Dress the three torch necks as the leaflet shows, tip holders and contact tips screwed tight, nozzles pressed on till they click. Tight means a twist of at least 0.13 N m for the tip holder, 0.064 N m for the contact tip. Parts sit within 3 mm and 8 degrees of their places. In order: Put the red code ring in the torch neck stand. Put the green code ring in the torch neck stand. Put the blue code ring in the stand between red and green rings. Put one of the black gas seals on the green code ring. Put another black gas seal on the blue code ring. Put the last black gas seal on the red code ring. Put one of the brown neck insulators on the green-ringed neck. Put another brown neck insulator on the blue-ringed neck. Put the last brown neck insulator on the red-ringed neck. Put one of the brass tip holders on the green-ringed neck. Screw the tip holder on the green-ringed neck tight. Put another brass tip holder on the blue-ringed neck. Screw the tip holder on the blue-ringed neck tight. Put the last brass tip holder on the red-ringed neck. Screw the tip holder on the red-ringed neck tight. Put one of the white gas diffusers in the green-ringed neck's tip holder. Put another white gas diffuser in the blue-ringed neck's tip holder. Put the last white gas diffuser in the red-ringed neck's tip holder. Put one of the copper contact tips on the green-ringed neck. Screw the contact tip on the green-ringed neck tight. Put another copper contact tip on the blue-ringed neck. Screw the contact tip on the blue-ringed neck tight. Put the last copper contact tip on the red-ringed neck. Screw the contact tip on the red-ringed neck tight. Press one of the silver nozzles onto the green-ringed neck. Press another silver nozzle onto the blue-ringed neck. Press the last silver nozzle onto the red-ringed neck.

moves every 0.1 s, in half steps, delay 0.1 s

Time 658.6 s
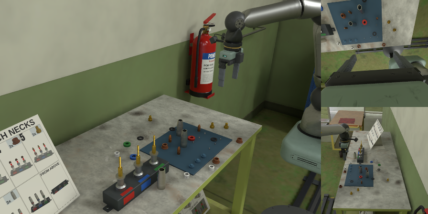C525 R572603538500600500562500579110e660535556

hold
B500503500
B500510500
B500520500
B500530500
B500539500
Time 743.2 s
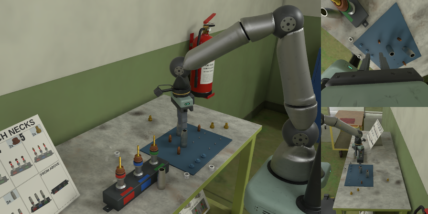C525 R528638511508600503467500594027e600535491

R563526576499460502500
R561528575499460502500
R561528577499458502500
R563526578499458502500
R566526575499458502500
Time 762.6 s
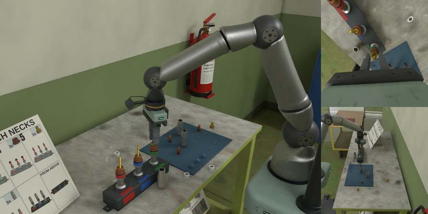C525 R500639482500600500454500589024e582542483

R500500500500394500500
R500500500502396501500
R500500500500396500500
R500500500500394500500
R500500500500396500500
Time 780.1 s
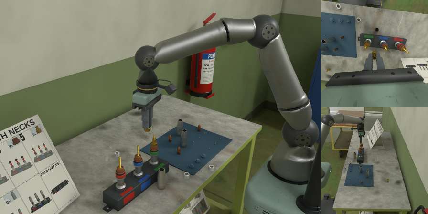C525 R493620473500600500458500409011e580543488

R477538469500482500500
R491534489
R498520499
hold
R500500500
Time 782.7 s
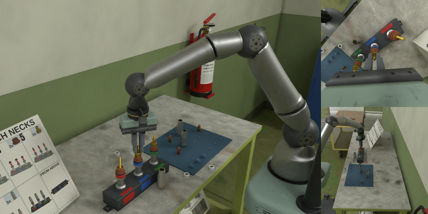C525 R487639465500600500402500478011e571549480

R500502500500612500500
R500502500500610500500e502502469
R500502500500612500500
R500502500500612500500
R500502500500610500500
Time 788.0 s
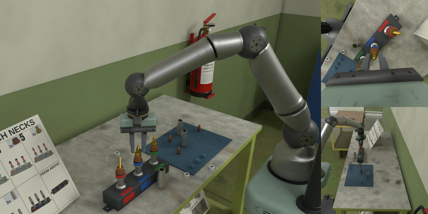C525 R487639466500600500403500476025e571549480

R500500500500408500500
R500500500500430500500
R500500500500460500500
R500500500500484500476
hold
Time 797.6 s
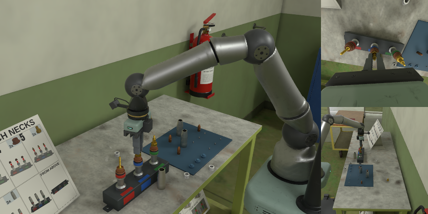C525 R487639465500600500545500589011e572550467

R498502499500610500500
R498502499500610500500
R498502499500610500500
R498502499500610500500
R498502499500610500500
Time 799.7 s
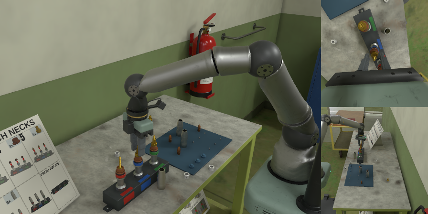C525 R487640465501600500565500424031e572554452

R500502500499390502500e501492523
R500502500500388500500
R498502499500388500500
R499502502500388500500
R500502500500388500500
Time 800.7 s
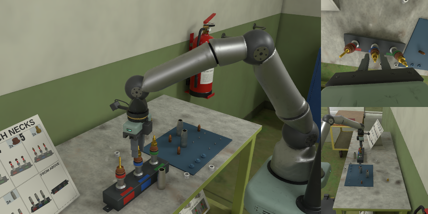C525 R487641465500600500530500596031e571550468

R500502500500390500500
R501502498500388500500
R499502502500388500500
R500502500500390500500
R500504500500400500500
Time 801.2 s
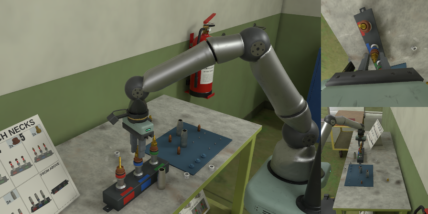C525 R487642465500600500430500571031e570550474

R500504500500416500500
R500502500500444500500
R500500500500474500469
R501500498500492500500
hold
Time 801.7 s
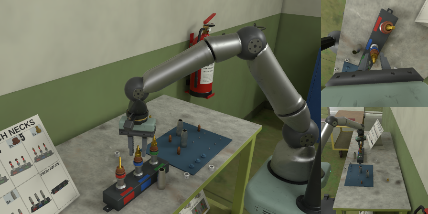C525 R487642465500600500401500513023e570550479

hold
hold
R498500499500526500500
R498500499500558500500
R498500499502582501500
R498500499502598501500e506500470
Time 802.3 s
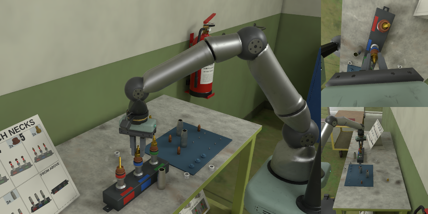C525 R487642465500600500406501533019e570550478

R498500499500604500500
R498500499500606500500
R498500499502606501500
R498500499502606501500
R500500500500606500500
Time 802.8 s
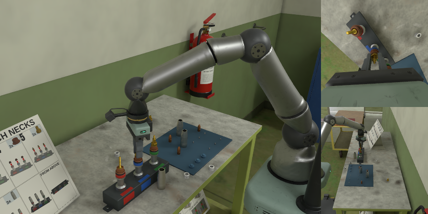C525 R487642465500600500474500597019e571550471

R498500499500606500500
R498500499500606500500e502504469
R498500499502606501500
R499500497502606501500
R499500497500604500500
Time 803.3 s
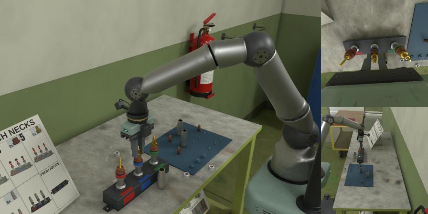C525 R487642466500600500569500573019e571551464

R498500499500604500500
R498500499500606500500
R499500497500606500500
R499500497502604501500
R499500497502594501500e501512466
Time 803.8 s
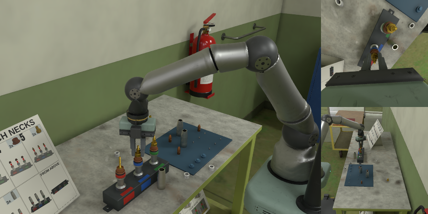C525 R487643466500600500598500480019e571553457

R498500499500580500500
R498500499499552502500
hold
hold
R498500499500502500514
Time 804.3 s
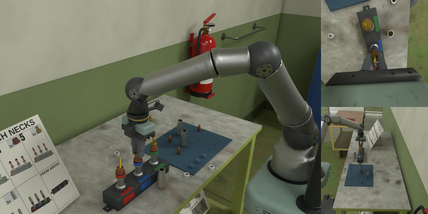C525 R487643466500600500571500429019e572554452

hold
hold
R500500500
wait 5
R500500500500498500500
hold
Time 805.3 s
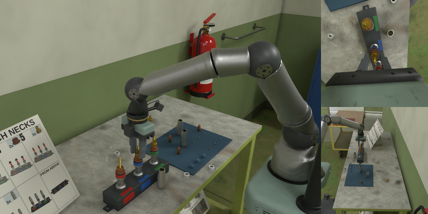C525 R487643465500600500570500429033e571555452

R500498500500498500500
R500498500500498500467
hold
hold
hold
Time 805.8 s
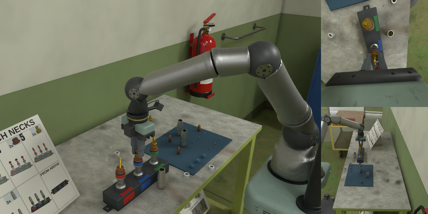C525 R487642465500600500571500430019e571554452

hold
R500500500500508500500
R500500500500520500500
R500500500500528500500
R500500500500530500500
R500500500500520500500
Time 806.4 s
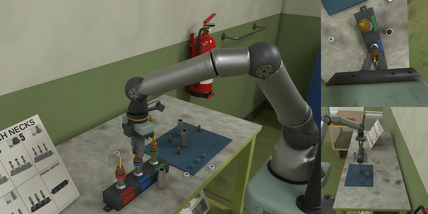C525 R487642465500600500563500422019e571555451

hold
hold
R500500500500504500514
hold
hold
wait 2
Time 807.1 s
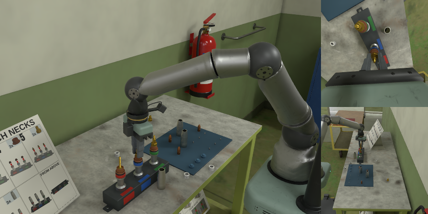C525 R487642465500600500556500417019e571555450

hold
hold
hold
R501484503
R501462504500496500500
R501438517500486500500
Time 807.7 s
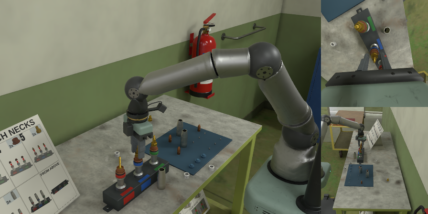C525 R487641466500600500555500417033e572555451

R503424535500472500500
R504440563500450500500
R504470588500430500500
R503500598500420500500
R506520597500418500493e487498546
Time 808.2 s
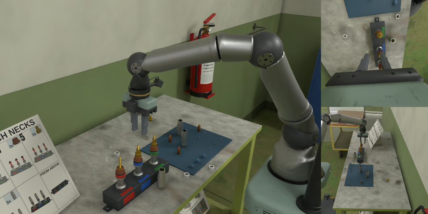C525 R488626479500600500582500443033e575549461

R504530596500418500500
R503534598500420500500
R507534599500420500500
R506532597502420501500
R506532597502420501500
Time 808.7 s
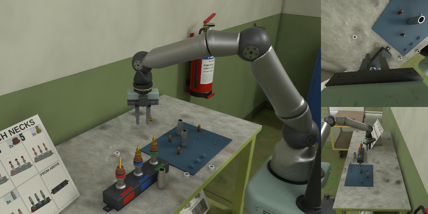C525 R489634506500600500598500518026e570550475

R505532599500420500500
R505532599500418500500
R504532596500418500500
R504532594500420500500
R506534597500420500500
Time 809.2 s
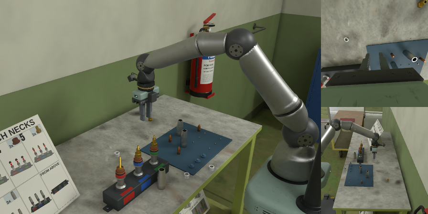C525 R491643534500600500557500582026e565554492

R505532599502420501500
R505532599502420501500e487534563
R506532597500420500500e489538566
R506534597500420500500e491542571
R506534597499420502500
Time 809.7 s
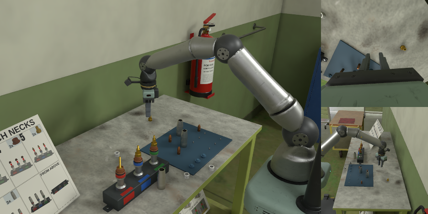C525 R492652561500600500484500599026e561563511

R504534596499420502500
R504532594502422501500
R505532586502428501500
R504532558502452501500
R501532528500478500500
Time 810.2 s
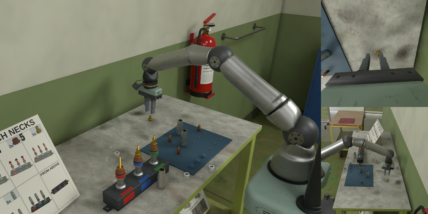C525 R494661587500600500421500561026e561578532

R497518508500492500500
hold
R500500500
hold
R501502498
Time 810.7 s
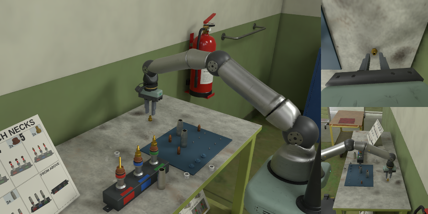C525 R494665591500600500415500553026e560582535

R501510498
R501522498
R501526498
R499524497
R498514499
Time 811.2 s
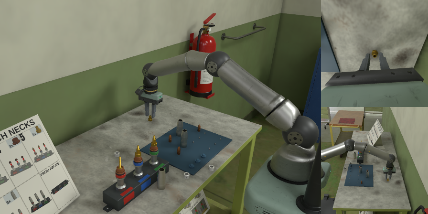C525 R494669590500600500415500553026e560583535

R500506500
hold
hold
R500500500500500500474
hold
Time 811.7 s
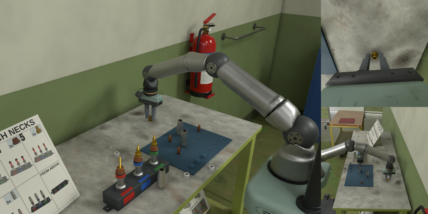C525 R494671590500600500415500553026e559584535

hold
hold
hold
hold
R498484493500496500500
R497468478500490500500
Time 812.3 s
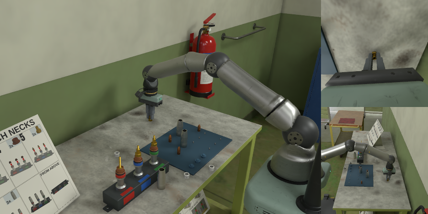C525 R494671590500600500415500553011e559584535

R493464445500478500500
R489468414500466500500
R485468400500460500500
R486468396500460500500
R486468396500460500500
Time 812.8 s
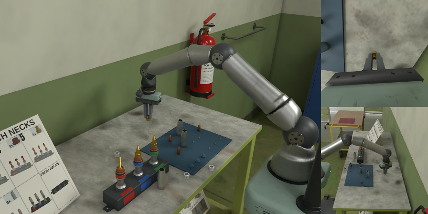C525 R491663573500600500405500531011e562572526

R487468394500458500500e509458448
R485470398498460499500
R486468396498460499500
R488468397500460500500
R486468396500458500500
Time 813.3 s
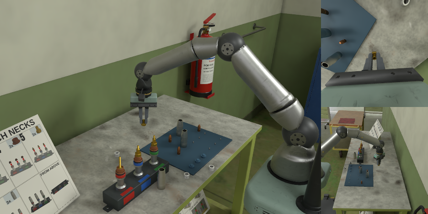C525 R487654544500600500400500492011e565560513

R484468396498458499500
R485468398500460500500
R486470396500460500500
R486470396500460500500
R485468398500460500500
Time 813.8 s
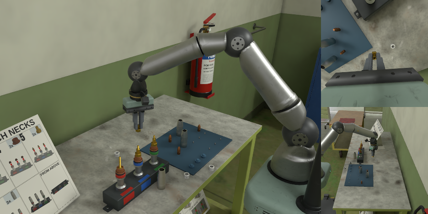C525 R483645515499600500411500454011e568555503

R486468396498458499500
R486468396498458499500
R486470396500460500500
R486468396500460500500
R486470396500460500500e484506459
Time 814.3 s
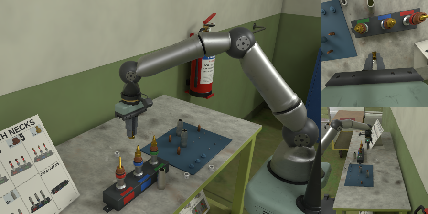C525 R479636486500600500437500423011e566553494

R485470398500460500500
R486470396500460500500
R486472403500462500500
R487476411500466500500
R492496441500476500500
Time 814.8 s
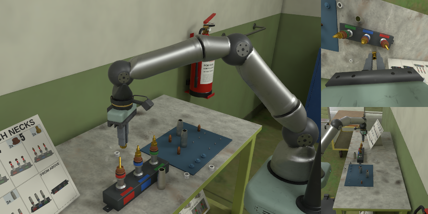C525 R476628457500600500471500404011e561557484

R496514469498488499500
R497514489498496499500
hold
hold
hold
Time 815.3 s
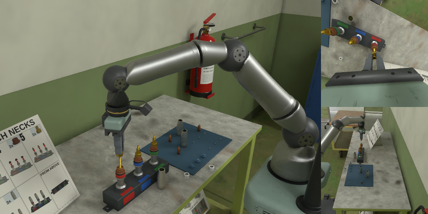C525 R474628449500600500482500402011e558560480

R499502502
R499504502
R499512502
R500520500
R500534500
R500544500
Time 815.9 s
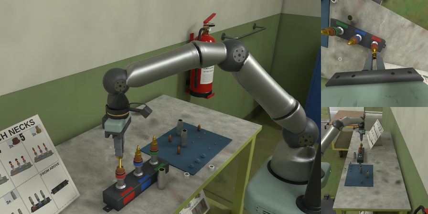C525 R474631449500600500482500402011e558560480

R500538500
R500524500
R500512500
hold
hold
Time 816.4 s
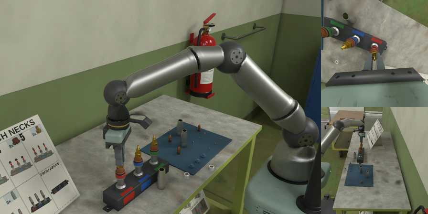C525 R474639449500600500482500402011e557562481

R499502502502532501500
R500502500502568501500
R500502500500592500500
R500502500500604500500
R500502500500610500500
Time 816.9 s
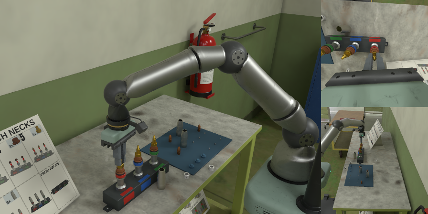C525 R474639449500600500442500419011e557561478

R500502500500610500500
R499502502500610500500
R499502502500610500500
R499502502500610500500e504498468
R499502502501610498500
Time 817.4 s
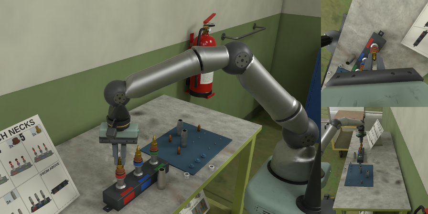C525 R474639449500600499401500511011e559560472

R499502502501610498500
R499502502500610500500
R499502502500612500500
R499502502500610500500
R499502502500610500500
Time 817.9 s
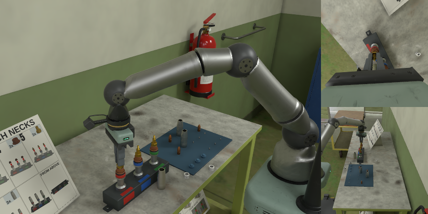C525 R474639449500600499462500592011e561559465

R499502502501612498500
R499502502501610498500
R499502502500610500500
R499502502500610500500e506506470
R499502502502610501500
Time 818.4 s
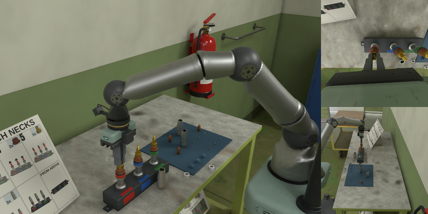C525 R474639449500600500563500578011e562560459

R499502502502610501500
R499502502500610500500
R499502502500610500500
R499502502500608500500
R499502502500596500500
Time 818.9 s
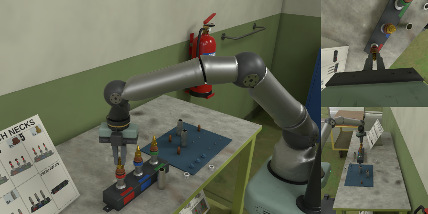C525 R474639449500600500599500483011e563562452

R499500502502578501500
R499500502502546501500
hold
hold
hold
